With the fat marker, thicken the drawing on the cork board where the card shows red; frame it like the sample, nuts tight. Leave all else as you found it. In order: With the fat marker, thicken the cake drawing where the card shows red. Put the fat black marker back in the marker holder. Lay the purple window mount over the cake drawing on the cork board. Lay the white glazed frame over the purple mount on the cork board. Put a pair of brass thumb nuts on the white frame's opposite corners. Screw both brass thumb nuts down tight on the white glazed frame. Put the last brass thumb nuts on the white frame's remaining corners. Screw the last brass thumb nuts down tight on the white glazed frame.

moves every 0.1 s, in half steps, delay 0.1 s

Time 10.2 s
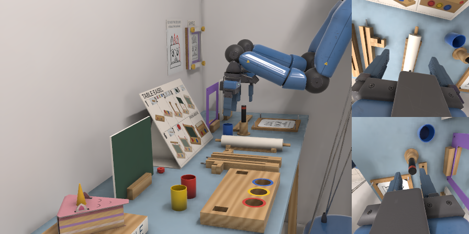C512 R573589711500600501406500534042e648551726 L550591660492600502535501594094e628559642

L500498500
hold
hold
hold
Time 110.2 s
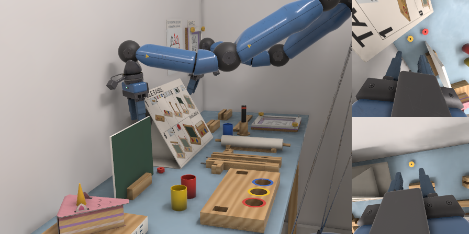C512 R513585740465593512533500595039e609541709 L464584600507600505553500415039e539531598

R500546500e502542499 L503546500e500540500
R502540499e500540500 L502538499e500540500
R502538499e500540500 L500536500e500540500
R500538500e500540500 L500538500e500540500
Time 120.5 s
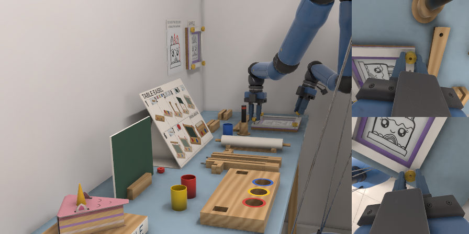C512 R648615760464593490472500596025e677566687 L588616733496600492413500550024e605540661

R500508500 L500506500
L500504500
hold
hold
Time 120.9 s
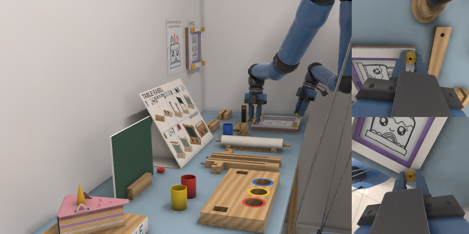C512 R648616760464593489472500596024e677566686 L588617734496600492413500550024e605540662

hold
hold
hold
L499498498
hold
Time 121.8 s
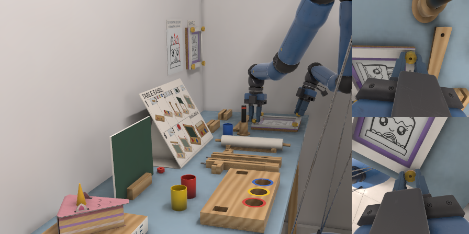C512 R648617760464593490472500596024e677566686 L588618734496600492413500550024e605539662

L499502498
hold
hold
hold
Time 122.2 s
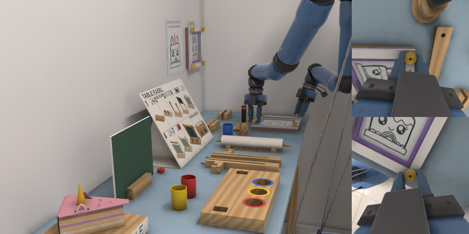C512 R648618760464593490472500596039e677566686 L588618733496600492413500550039e605539662

R500500500503494497500 L500500500501496502500
R502500499515464493500 L499498498506476501500
R502500499527432488500 L497498497510456497461
R499502498531418485500 L497498497512446495500
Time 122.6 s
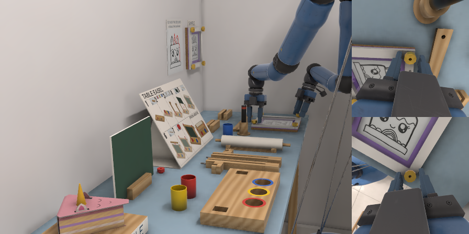C512 R648618760469595490454494589039e677566686 L588618733497600495408499539039e605542659

R499502498529416484500 L499500496510448497500
R500500500524414483500 L500500497506468498500
R501500502520414481461
R501502502516414479500
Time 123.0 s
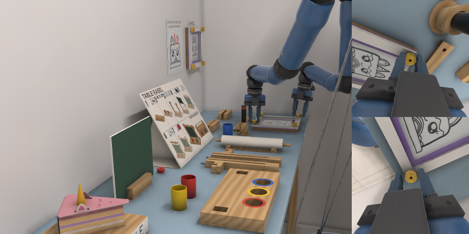C512 R648618760487599496409490540039e678566685 L588618733500600500400500510026e605545656

R501502502512418480500
R500500500505450488500
R500500500502484496500
hold
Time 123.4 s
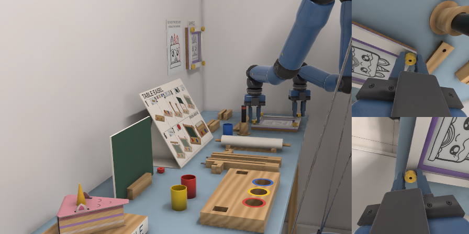C512 R648618760500600500400500493026e678566686 L588618733500600500400500510026e605545656

R502500499500500500500
hold
hold
R502500499500550500500 L499500498500548500500
R502502499500598500500 L499502498500598500500
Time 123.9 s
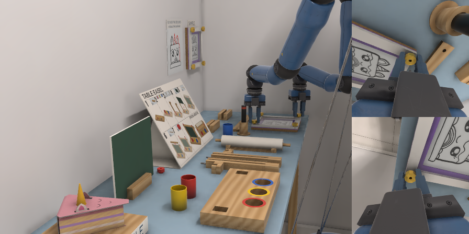C512 R648618760500600501400500498025e678566686 L588618733500600500401500515026e605545656

R502502499500614500500 L499502498500614500500
R502502499500616500500 L499502498500616500500
R500502500498616501500 L497502500500616500500
R500502500498618501500 L497502500500616500500
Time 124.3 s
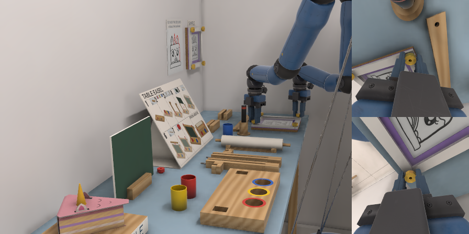C512 R648618760500600500442500582025e678566686 L588618733500600500457500590026e605545656

R500502500500618500500 L497502500500616500500
R502502499499616498500 L497502500500616500500
R500502500499614498500 L497502500500616500500
R500502500500616500500 L497502503500618500500
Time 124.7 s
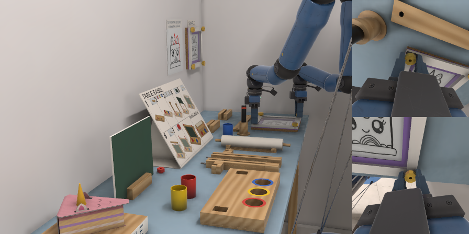C512 R648618760500600500527500596025e678566686 L588618732500600500542500591026e605545656

R500502500500616500500 L497502503500618500500
R500502500498616501500 L497502503501616502500
R500502500498616501500 L497502503501616502500
R500502500500616500500 L497502503500616500500
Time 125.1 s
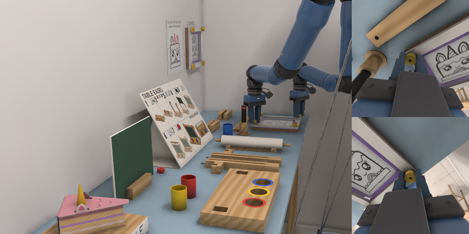C512 R648618760500600500592500540025e678566686 L588618732500600500597500524026e604545656

R500502500500616500500 L498502501500616500500
R500502500498614501500 L500502503500616500500
R500502500498614501500 L500502503500616500500
R500502500500616500500 L500502503502616499500
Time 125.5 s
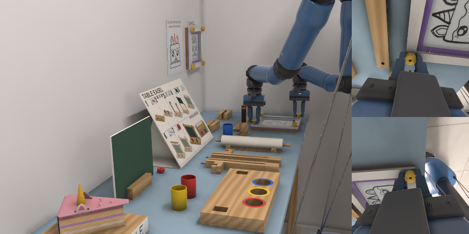C512 R648619760500600500589500454025e678566686 L588618732500600499580500440026e604545656

R500502500500616500500 L500502503502616499500
R500502500498616501500 L500502503500616500500
R500502500500616500500 L501502502500616500500
R500502500500616500500 L501502502500616500500
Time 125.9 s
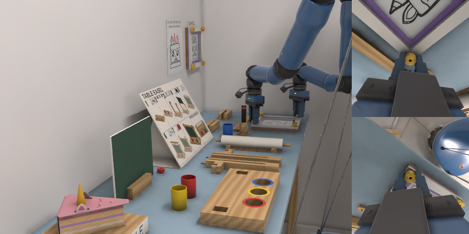C512 R648619760500600500521500402025e678566686 L587618733500600500505500400026e604545656

R501502502500616500500 L501502502500616500500
R501502502500616500500 L501502502500616500500
R501502502500616500500 L503502500500616500500
R500502500500608500512 L502502499500608500512
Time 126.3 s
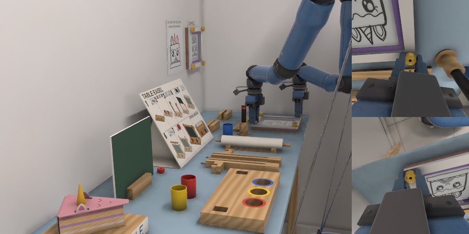C512 R648619760500600500446500416025e678566686 L588618733500600500433500426026e604545656

R500502500500566500500 L502502499500568500500
R500502500500522500500 L502502499500524500500
hold
hold
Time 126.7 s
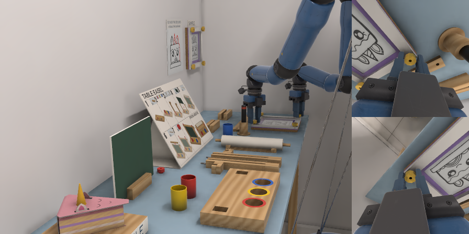C512 R648619760500600500417500444037e678566686 L588619733500600500409500459038e604545656

hold
R500498500500492500500 L500498500500492500500
R500498500500452500500 L500498500500450500500
R500498500500408500500 L500500500500408500500
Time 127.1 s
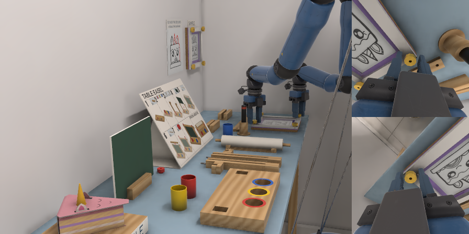C512 R648619760500600500427500432037e678566686 L588619733500600500417500444038e605545656

R500500500500388500500 L500500500500390500500
R500500500500386500500 L500500500500386500500
R502500499500386500500 L500498500500384500500
R500500500498386501500 L500498500500384500500
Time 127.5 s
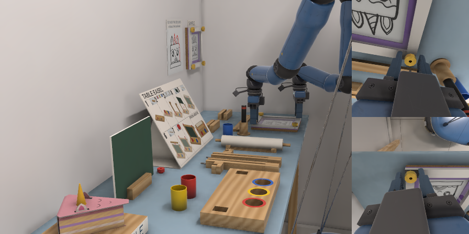C512 R648619760500600500494500400037e678566686 L588619733500600500477500403038e604545656

R500500500498384501500 L500500500500386500500
R500498500500384500500 L500500500500386500500
R500498500500384500500 L500500500500384500500
R500500500500386500500 L499500498500384500500
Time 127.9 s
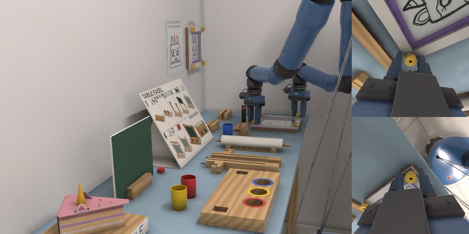C512 R648619760500600500580500441037e678566686 L588619733500600500569500428038e604545656

R502500499500386500500 L499500498500386500500
R502500499500384500500 L500498500500386500500
R500498500500384500500 L502498499500384500500
R500498500500386500500 L500500500500384500500
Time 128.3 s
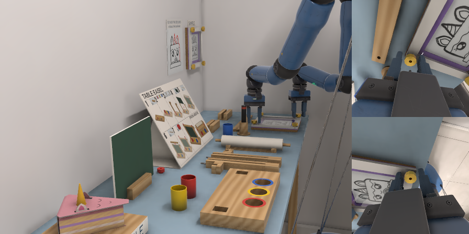C512 R648619760500600500599500514037e678566686 L588618733500600500600500497038e604545656

R500500500500386500500 L500500500500386500500
R500500500500386500500 L500498500500386500500
R500500500500386500500 L502500499500386500500
R500500500500384500500 L500500500500386500500
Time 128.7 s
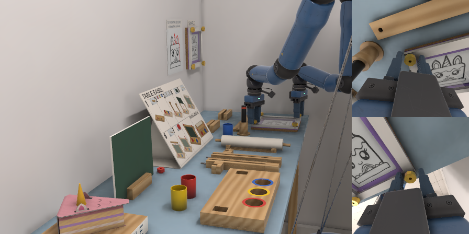C512 R648619760500600500553500585037e678566686 L588618733500600500566500575038e604545656

R500500500500384500500 L500500500500384500500
R500498500500386500500 L500498500500384500500
R499498498500386500500 L500498500500386500500
R499498498500386500500 L500500500500386500500
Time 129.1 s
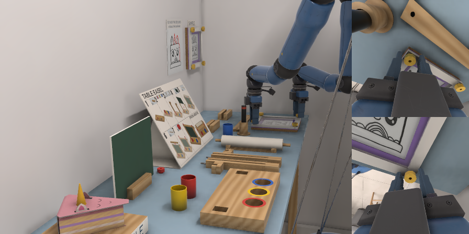C512 R648619760500600500458500591037e678566686 L588618733500600500474500596038e604545656

R502500499500384500500 L500500500500384500500
R502500499500384500500 L500498500500386500500
R500500500500386500500 L500498500501386502500
R500500500500394500462 L500500500501392502462
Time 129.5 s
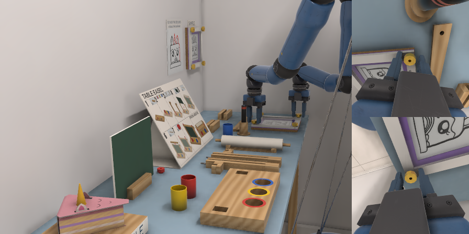C512 R648619760500600500407500536037e678566686 L588618733500600500414500551038e604545656

R500498500500430500500 L502500499500430500500
R500498500500472500500 L502500499500472500500
R500500500500492500500 L500500500500492500500
hold
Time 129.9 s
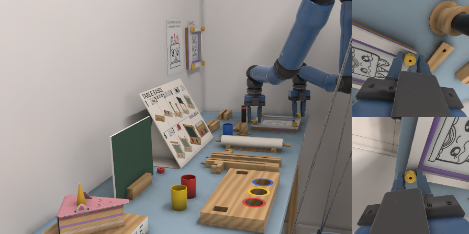C512 R648619760500600500400500493024e678566686 L588618733500600500400500509026e604545656

hold
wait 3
R500500500500550500500 L500498500500550500500
R500500500500598500500 L500500500500598500500
R500500500500614500500 L500500500500614500500
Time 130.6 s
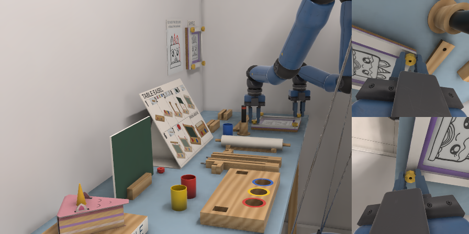C512 R648619760500600500400500508024e678566686 L588619733500600500403500525025e605545656

R500500500500616500500 L500498500500616500500
R500500500500616500500 L500498500500616500500
R500500500500616500500 L500500500500616500500
R500500500500616500500 L498500501500616500500
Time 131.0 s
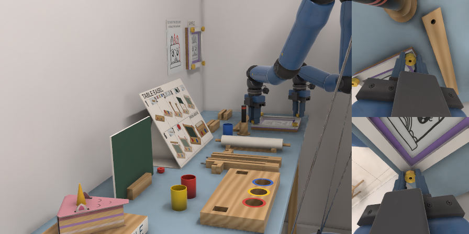C512 R648619760500600500452500588024e678566686 L588619733500600500467500595025e605545656

R500500500500616500500 L498500501500616500500
R500500500500614500500 L498500501500614500500
R500500500500614500500 L500500500500614500500
R500500500500616500500 L500500500500616500500
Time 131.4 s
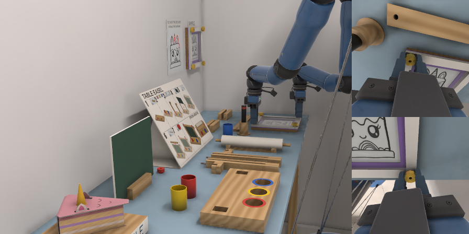C512 R648619760500600500538500593024e678566686 L588619733500600500552500585024e604545656

R500500500500616500500 L500498500500616500500
R500500500500616500500 L500498500500616500500
R500500500500616500500 L500500500500616500500
R500500500500616500500 L500500500500616500500
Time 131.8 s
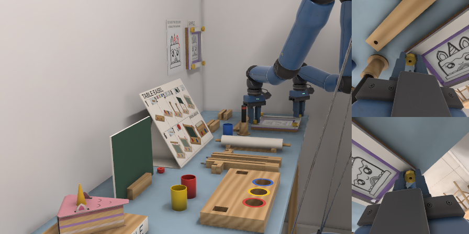C512 R648619760500600500592500540024e678566686 L588619733500600500597500524024e604545656

R500500500500616500500 L500500500500616500500
R500500500500616500500 L500500500500616500500
R500500500500616500500 L498498501500616500500
R500500500500614500500 L498498501500614500500
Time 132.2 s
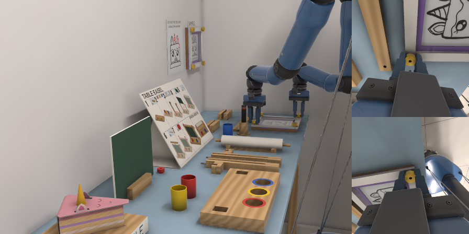C512 R648619760500600500583500444024e678566685 L588619733500600500573500431024e604545656

R500500500500614500500 L500498500500614500500
R500500500500616500500 L500500500500616500500
R500500500500616500500 L500500500500616500500
R500500500498616501500 L500498500500616500500
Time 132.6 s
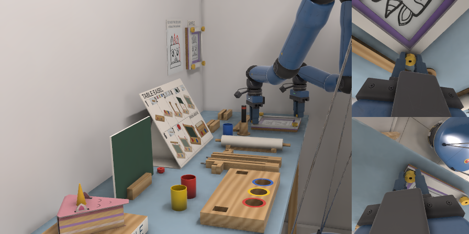C512 R648619760500600501510501400024e678566686 L588619733500600500493500400024e604545656

R500500500498616501500 L500498500500616500500
R500500500500616500500 L500500500500616500500
R500500500500608500514 L500500500502608499513
R500500500500566500500 L500498500500566500500
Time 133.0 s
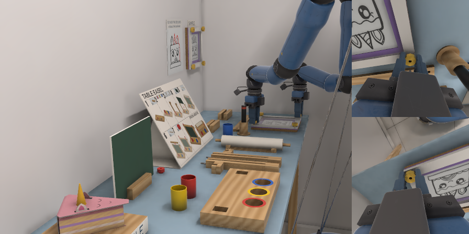C512 R648619760500600500430500429024e678566686 L588619733500600500419500442024e604545656

R500500500500522500500 L500498500500522500500
hold
hold
hold
